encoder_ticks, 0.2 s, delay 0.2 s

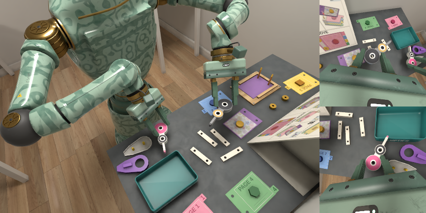R joints 92 40 -88 129 -165 105 48, 497 -115 65, 51 7 -86, 15 -99 1, 44. L joints 87 36 -69 107 -143 78 10, 607 59 138, 53 -44 -73, -63 -78 2, 44. Torso joints 216. Camera 806 -283 596, -55 32 -77, 63 76 -13
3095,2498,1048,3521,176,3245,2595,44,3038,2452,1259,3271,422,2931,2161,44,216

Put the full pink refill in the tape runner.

3250,2402,883,3496,202,3374,2942,34,3040,2453,1260,3272,424,2933,2161,34,215
